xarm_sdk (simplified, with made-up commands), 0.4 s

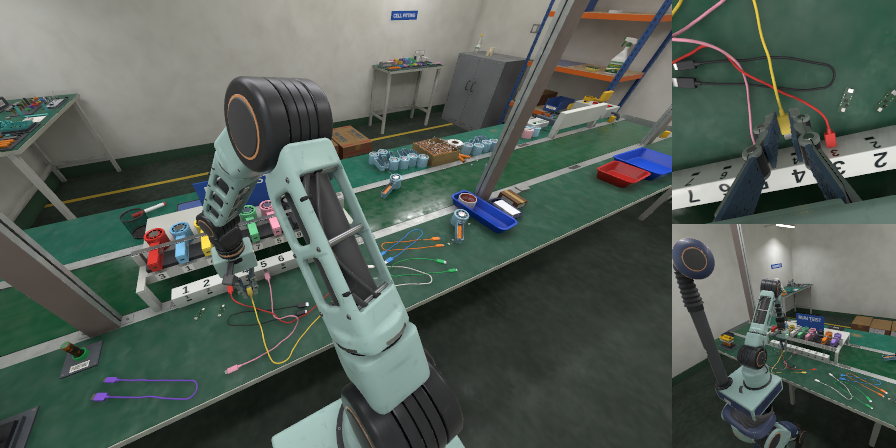R 484 155 75, 1 -1 -100, -1 100 -1, 15. Base. Camera -4 100 717, 67 -32 -67, -43 -90 0
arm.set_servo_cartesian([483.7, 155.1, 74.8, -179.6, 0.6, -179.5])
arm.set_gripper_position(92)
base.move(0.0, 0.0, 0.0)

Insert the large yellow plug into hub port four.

arm.set_servo_cartesian([522.4, 154.9, 42.8, -180.0, 1.4, -180.7])
arm.set_gripper_position(44)
